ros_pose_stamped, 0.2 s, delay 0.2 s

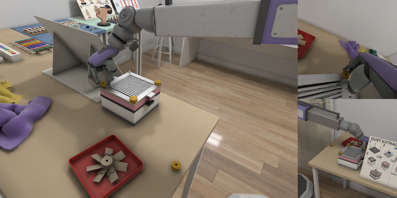R 809 113 879, -1 0 -100, 64 76 -1, 18, tips 15 29 122, 24 63 123, 6 62 123, -8 30 75, -17 31 67. Base. Camera 392 517 1216, 40 -71 -58, -85 -52 5
pose: {position: {x: 0.8088, y: 0.1130, z: 0.8786}, orientation: {x: -0.343, y: -0.939, z: 0.002, w: 0.003}}
gripper: {position: 0.0183}
thumb: {thumb_x: 0.0148, thumb_y: 0.0294, thumb_z: 0.1215}
index: {index_x: 0.0241, index_y: 0.0629, index_z: 0.1229}
middle: {middle_x: 0.0060, middle_y: 0.0624, middle_z: 0.1225}
ring: {ring_x: -0.0083, ring_y: 0.0303, ring_z: 0.0749}
little: {little_x: -0.0174, little_y: 0.0313, little_z: 0.0666}
base: {forward: 0.0000, left: 0.0000, turn_left: 0.000}

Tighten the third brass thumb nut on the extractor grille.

pose: {position: {x: 0.8073, y: 0.1136, z: 0.8781}, orientation: {x: -0.687, y: -0.726, z: 0.003, w: -0.001}}
gripper: {position: 0.0031}
thumb: {thumb_x: 0.0165, thumb_y: 0.0469, thumb_z: 0.1155}
index: {index_x: 0.0220, index_y: 0.0528, index_z: 0.1198}
middle: {middle_x: 0.0062, middle_y: 0.0527, middle_z: 0.1185}
ring: {ring_x: -0.0081, ring_y: 0.0288, ring_z: 0.0690}
little: {little_x: -0.0165, little_y: 0.0303, little_z: 0.0600}
